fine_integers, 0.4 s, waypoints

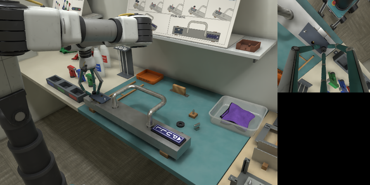R 407 99 92, 0 0 -100, -23 97 0, 32, tips 0 -23 199, 19 11 199, -19 11 200. Base. Camera -146 -763 672, 61 59 -52, 66 -75 -8
40681,9903,9231,-3689,31175,10,3233,0,-2279,19895,1948,1122,19924,-1935,1133,19962,0,0,0

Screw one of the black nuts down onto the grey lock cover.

40664,9883,9186,-18303,25548,43,3236,0,-2285,19892,1960,1121,19918,-1939,1142,19956,1,7,-3
